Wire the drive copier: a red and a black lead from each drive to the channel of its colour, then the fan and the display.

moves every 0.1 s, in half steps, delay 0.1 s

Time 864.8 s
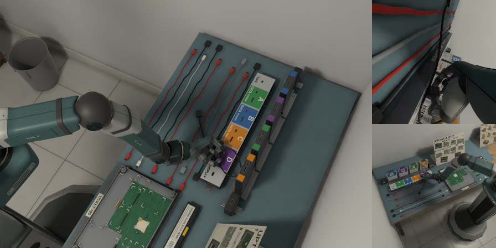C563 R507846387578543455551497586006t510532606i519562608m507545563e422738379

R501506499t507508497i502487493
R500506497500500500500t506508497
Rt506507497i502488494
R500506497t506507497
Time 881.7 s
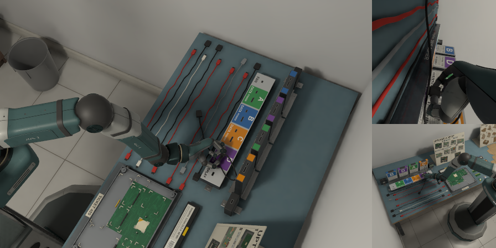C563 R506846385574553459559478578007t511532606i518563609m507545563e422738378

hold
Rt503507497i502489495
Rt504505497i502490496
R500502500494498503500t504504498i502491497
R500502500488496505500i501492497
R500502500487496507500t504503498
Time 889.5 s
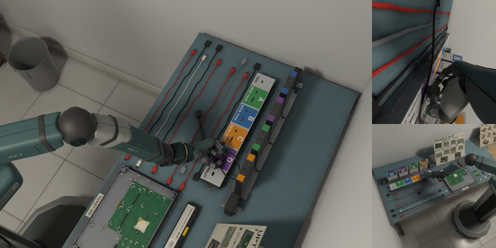C563 R507845385574555460550496587007t513531606i519563609m507545563e411739370

hold
hold
R501502499
R504504499
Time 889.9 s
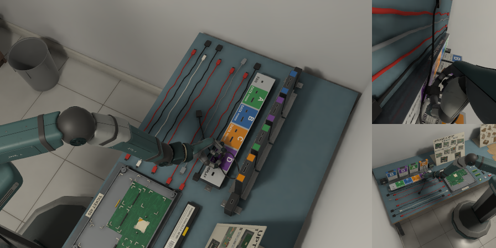C563 R507845385573555460550496586007t512531606i519563609m507545563e411739370

hold
hold
R500504503
hold
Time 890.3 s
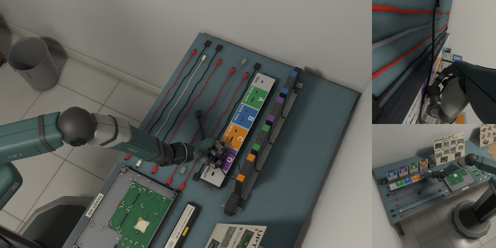C563 R507846385573555460550496586007t512532606i519563609m507545563e411739370

R500504503
hold
hold
hold
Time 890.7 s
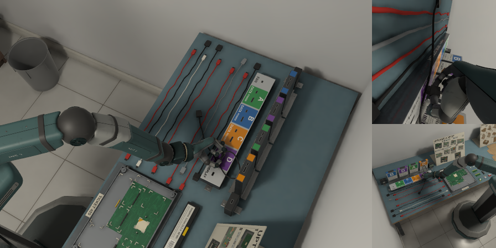C563 R507846386573555461550495587007t512532606i519563609m507545563e411739370

hold
R500504500500500500500
hold
hold
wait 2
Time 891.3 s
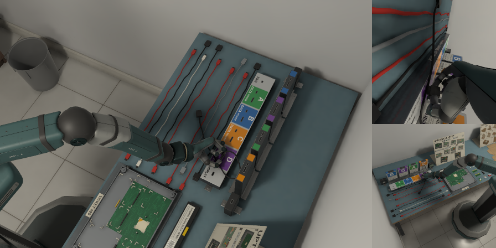C563 R507846386573556461550495587007t512532606i519563609m507545563e411740370

R500498500
R500496500500500497500
R497496500
R494498500
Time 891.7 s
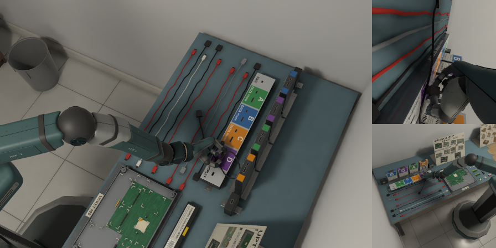C563 R507845386574555461550495587007t512532606i519563609m507545563e411739370

hold
R497500500
hold
R500502500
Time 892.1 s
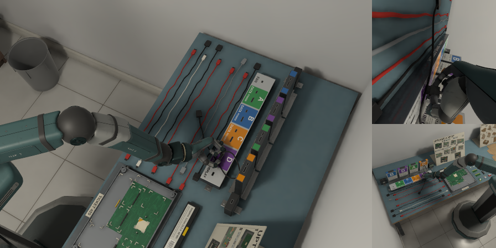C563 R506845386574555461550495587007t512532606i519563609m507545563e411739370

hold
R501502499
hold
R501502499
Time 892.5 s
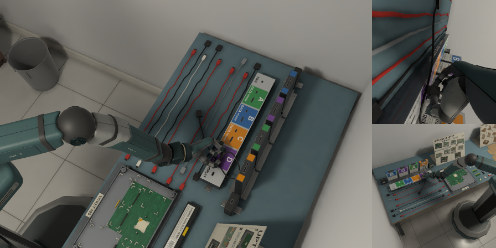C563 R506846386574555461550495587007t512532606i519563609m507545563e411739370

R503502500
R504502499
R503502497499500499500
hold
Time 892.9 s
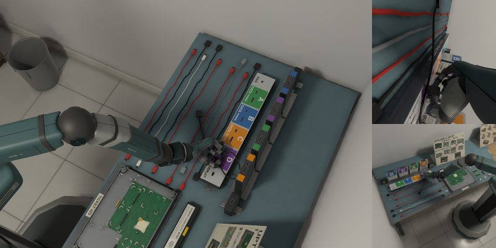C563 R507846386574554461550495587007t512532606i519563609m507545563e411740370

R501502499
R501504501
hold
hold
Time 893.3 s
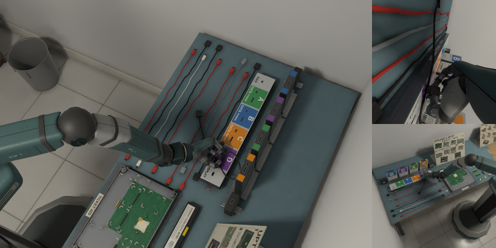C563 R507846386574554461550495587007t512532606i519563609m507545563e411740370

R499502501
R496502501501500501500
R494502503
R494502503501500501500
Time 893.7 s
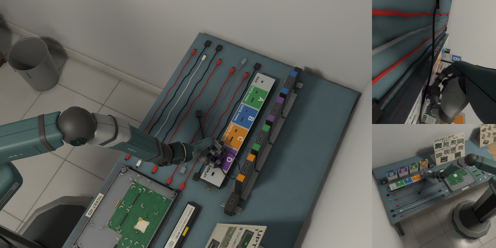C563 R506846386574555461550494587007t512532606i519563609m507545563e411739370

hold
R494502503500500503500
hold
R497502503500500503500
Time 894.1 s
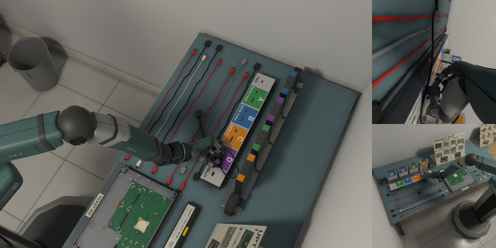C563 R506846386573556461550495587007t512532606i519563609m507545563e411738370

hold
hold
hold
R491500505503500503500t502509496i501486493
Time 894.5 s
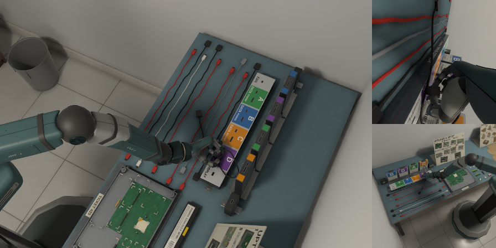C563 R506846387573556461550495587007t512532606i519563609m507545563e411738370

R486496508503500506500t502510495
Ri502485492
R501496499
R507498496
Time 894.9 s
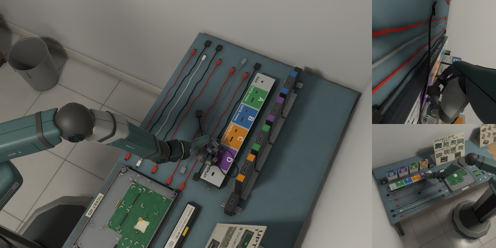C563 R504845388572558462550495586007t511532606i518562609m507545563e411736371

R507498496499500499500
hold
R501500499
hold
hold
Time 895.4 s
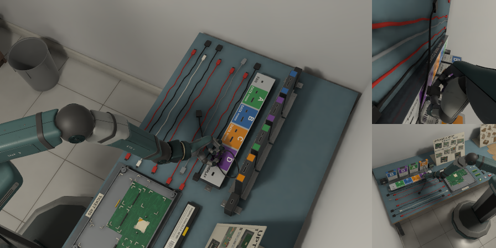C563 R505845387572558461550496586007t511532606i518562609m507545563e411737370

R506500497500500497500
R509500495500500494500
R512502492499500493500
R510500493500500492500
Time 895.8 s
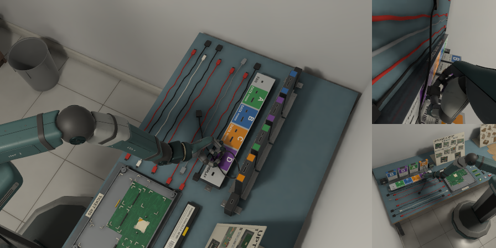C563 R507845386574555461550494586007t511532606i518562609m507545563e411739370

R506502495
R501504499
R500504500500500500500
R500504500
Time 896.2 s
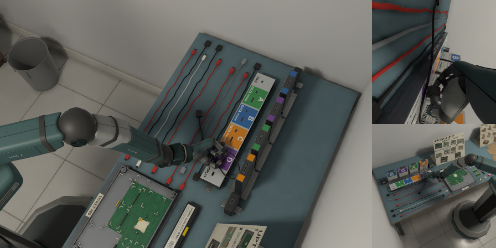C563 R507846385575554461550493586007t511532606i518562609m507545563e411740370

hold
hold
hold
R500500500
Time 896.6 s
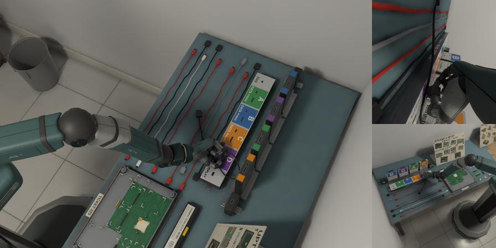C563 R507846385575554461550493586006t511532606i518562609m507545563e411741370

R499500501
hold
R499500501
R496500501
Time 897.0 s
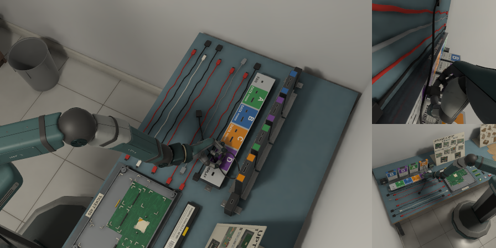C563 R507846385575554461550493586006t511532606i518562609m507545563e411740370

hold
R497500503501500501500
hold
R499500501
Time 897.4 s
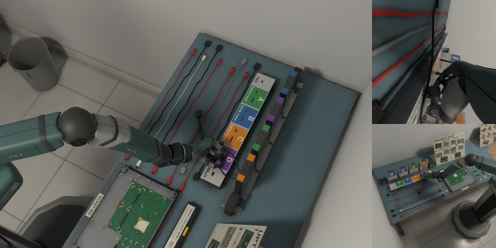C563 R506846386574555461550493586006t511532606i518562609m507545563e411740370

R497500500
R496500501
hold
R497500503
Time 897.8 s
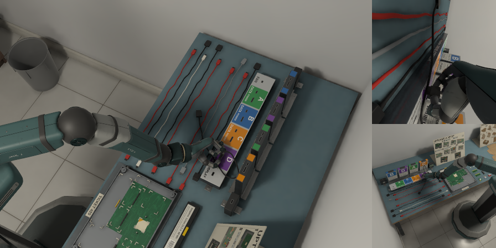C563 R506846386574554461550492586006t511532606i518562609m507545563e411740370

hold
hold
R500502500
hold
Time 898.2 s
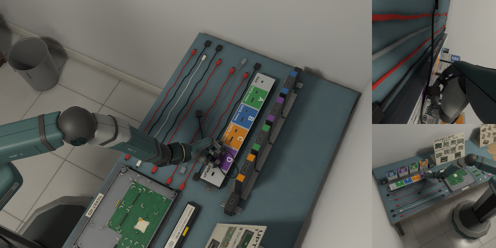C563 R506846386574554461550492586006t510532606i518562609m507545563e411740370

R500502500
R501504499
hold
R500502500
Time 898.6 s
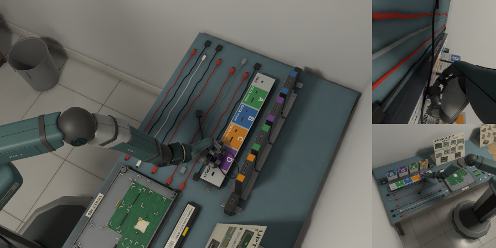C563 R506847386574555461550493586006t510532606i518562609m507545563e411740370

hold
hold
hold
hold
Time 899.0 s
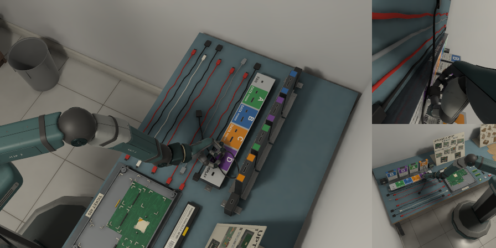C563 R506846386574555461550493586006t511532606i518562609m507545563e411740370

R500498503
R501498504
hold
R500502500506502500500
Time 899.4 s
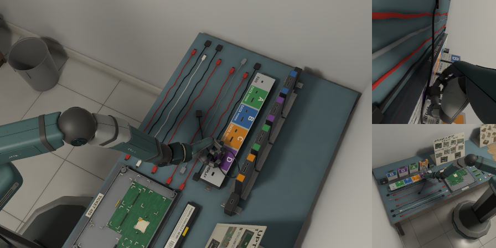C563 R507846386575554462550492586006t510532606i518562609m507545563e411740370

R500502500510504499500
R499502499511506498500
R499504499513506499500
R499504499513506499500
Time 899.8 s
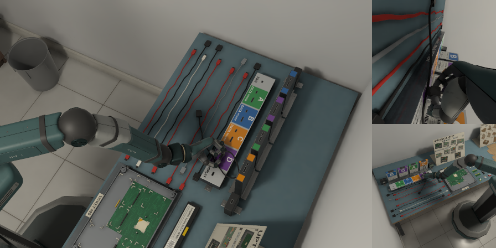C563 R507846386574557463553485583006t510532606i518562609m507545563e411741370

R497504497510504499500
R497506497508504500500
R497506497508504500500
R497506497507502499500
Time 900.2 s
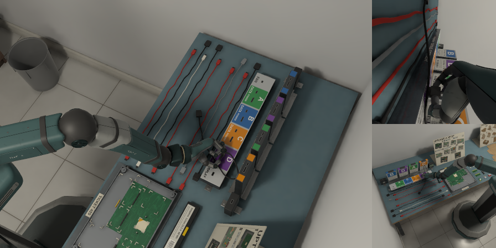C563 R506846386573559465555479580006t510532606i518562609m507545563e411742370

R497508497504502499500
hold
hold
R497506500497498500500
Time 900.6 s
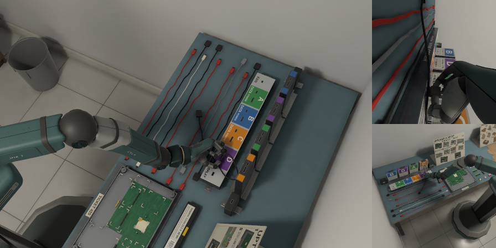C563 R506847386573559466556476580006t509532605i518562609m507545563e411742369

R497504500493498498500
R499504501490496501500
R499502501490496501500
R499502501489496500500
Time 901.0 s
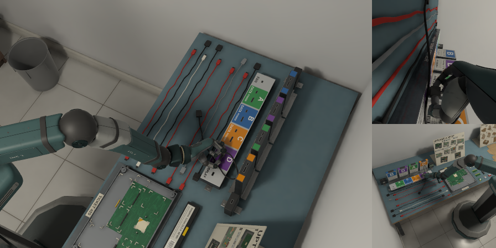C563 R506846386574557465554481582006t510532606i518562609m507545563e411742370

R499502501489496500500
R499502501489496500500
R499502501489496500500
R499502501492496500500
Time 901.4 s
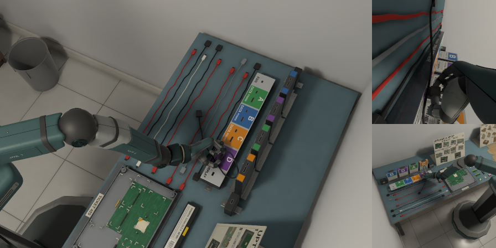C563 R506846386576554463551487585006t510532606i518562609m507545563e411742370

hold
hold
R500502500
hold
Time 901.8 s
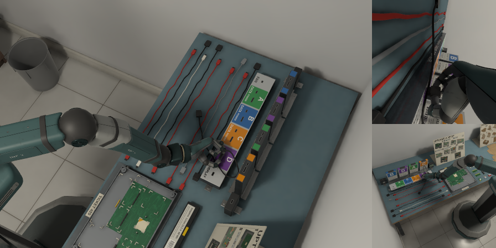C563 R506846386576553462550489586006t510532606i518562609m507545563e411742370

hold
R500502500
R501502499
Rt504509496i503487493
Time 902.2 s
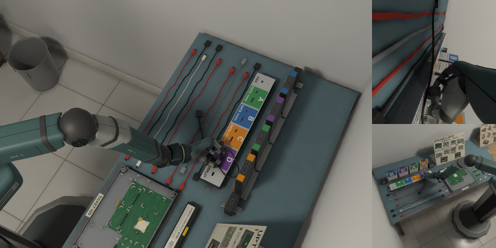C563 R507846386576553462550489586006t510532606i518562609m507545563e411742370

R500502500500500497500
R499502501
R496504501500500497500t504508496i500488494
R496504501500500497500
